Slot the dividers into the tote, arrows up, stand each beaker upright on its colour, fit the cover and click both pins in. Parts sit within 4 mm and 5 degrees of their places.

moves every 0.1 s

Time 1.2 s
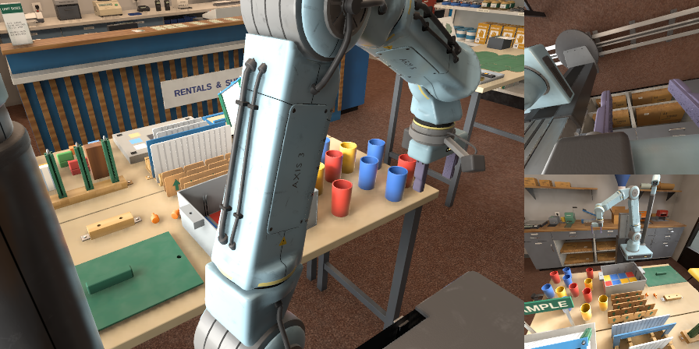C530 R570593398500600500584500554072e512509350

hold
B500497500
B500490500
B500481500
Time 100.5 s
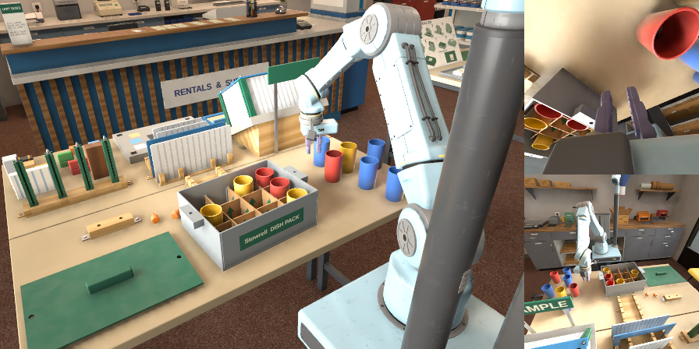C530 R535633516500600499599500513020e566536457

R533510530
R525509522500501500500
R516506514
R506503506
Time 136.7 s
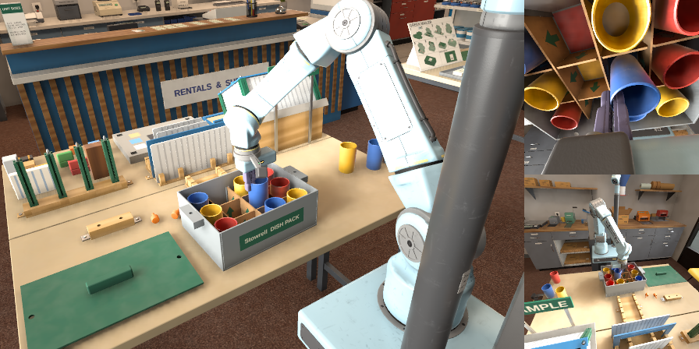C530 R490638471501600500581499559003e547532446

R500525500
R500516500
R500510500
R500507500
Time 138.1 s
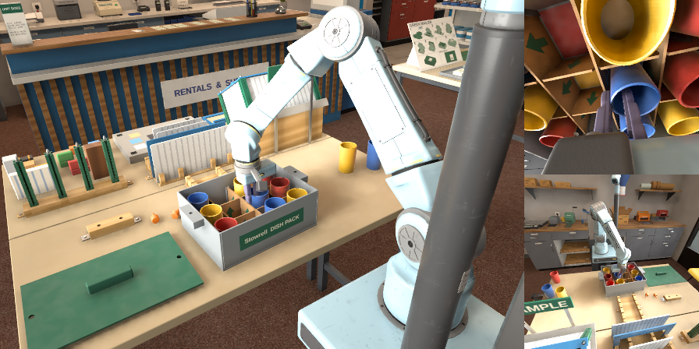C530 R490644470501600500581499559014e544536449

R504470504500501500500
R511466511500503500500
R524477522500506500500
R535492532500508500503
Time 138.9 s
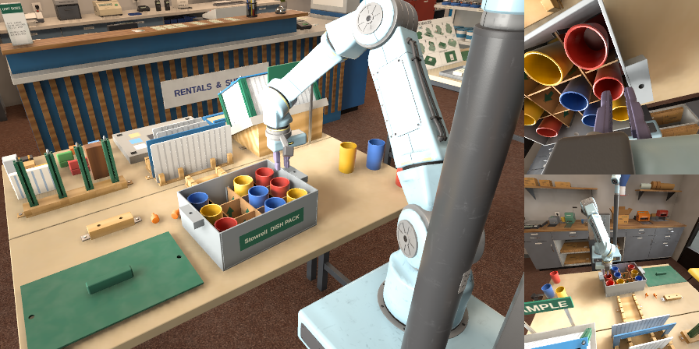C530 R510632491501600500590499544017e561531451

R540500538500510500500
R541500538500510500500
R539500537500509500500
R539500537501509500503
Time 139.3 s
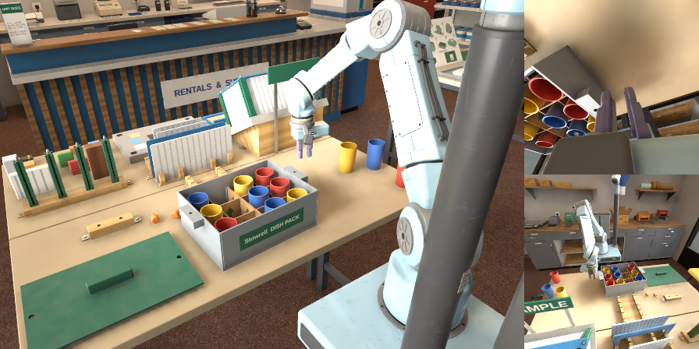C530 R530632510500600499596500529017e570535456

R539500537501509500500e520513514
R539500538500509500500
R540501538500509500500
R538503537500508500500
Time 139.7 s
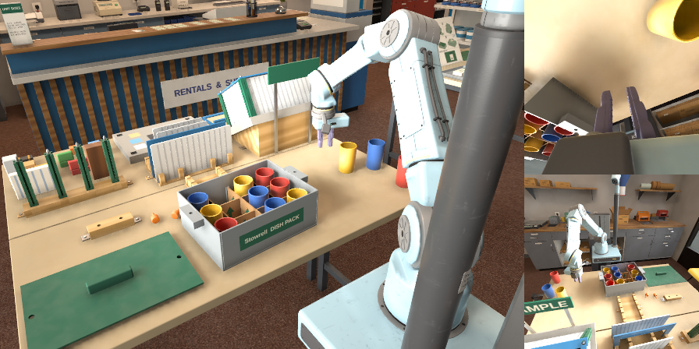C530 R545632525500600500598500517020e578541462

R538508536500505500500
R535511534501503500500
R527510526
R517507516
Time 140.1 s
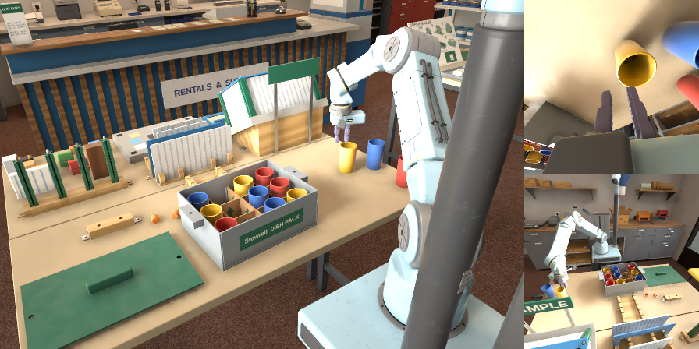C530 R562636541500600500599500510020e583551470

R507503507
R502501502500500500500
R500500500
hold
hold
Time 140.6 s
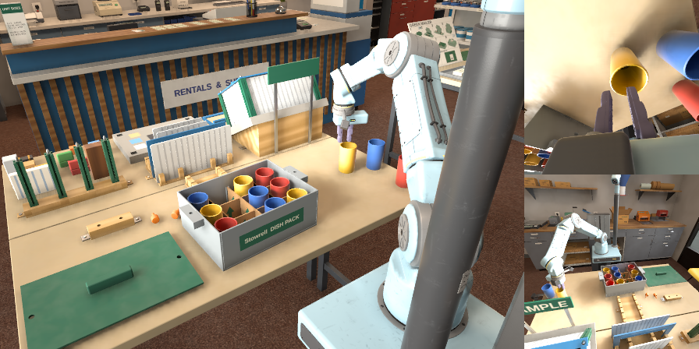C530 R564637543500600500599500510020e583553471

R498503501
R496507502
R497510502
R499510501
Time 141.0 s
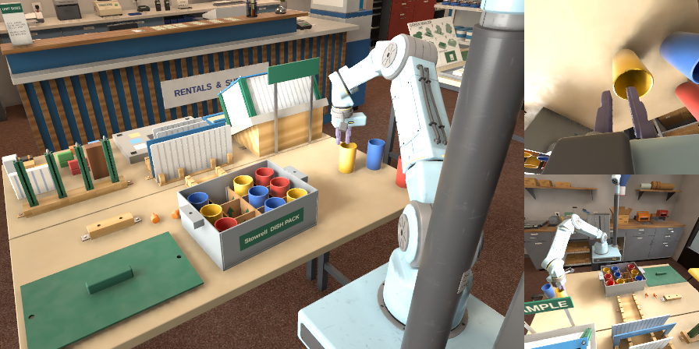C530 R563639544500600500599500510020e583554472

R500512500
R501515500
R502514500
R502510500
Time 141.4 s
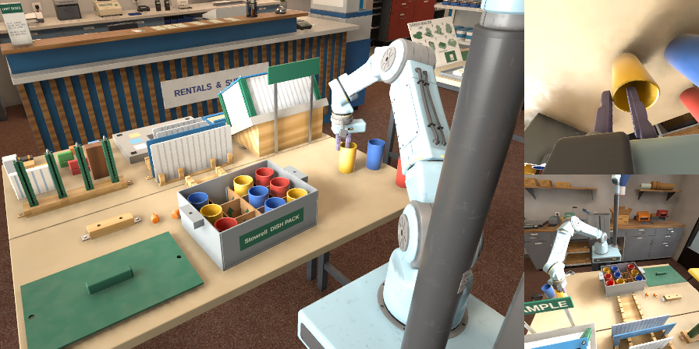C530 R563645544500600500599500510020e583557474

R501506500
hold
hold
R500499500500500500480
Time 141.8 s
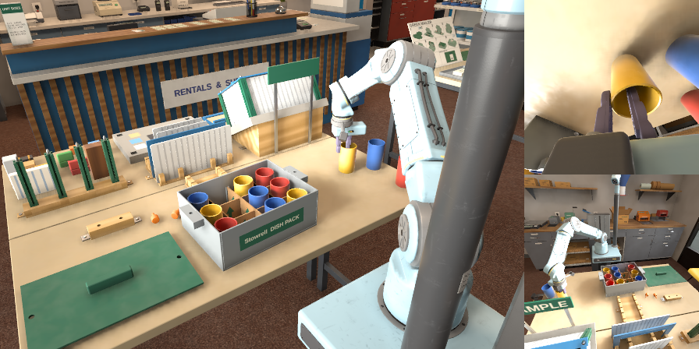C530 R563647544500600500599500510020e583558474

hold
hold
hold
hold
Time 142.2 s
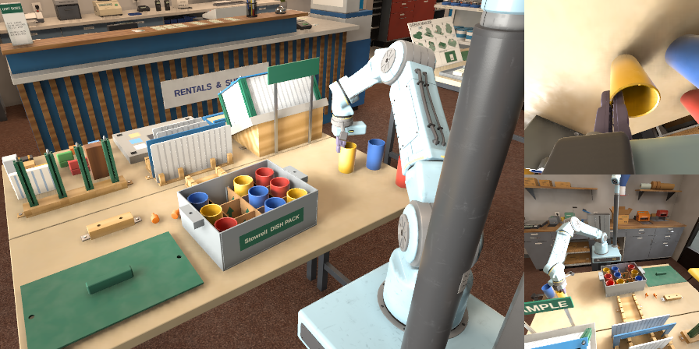C530 R563646544500600500599500510003e583558474

hold
hold
hold
R500492500e504498498
R500482500
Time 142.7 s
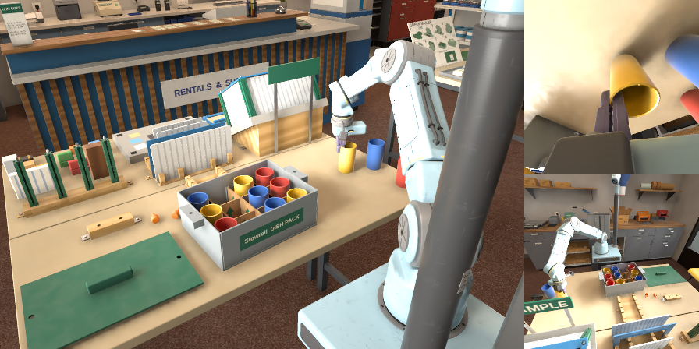C530 R563645544500600500599500510003e584557474

R500467499
R495457496
R484456487
R474463477
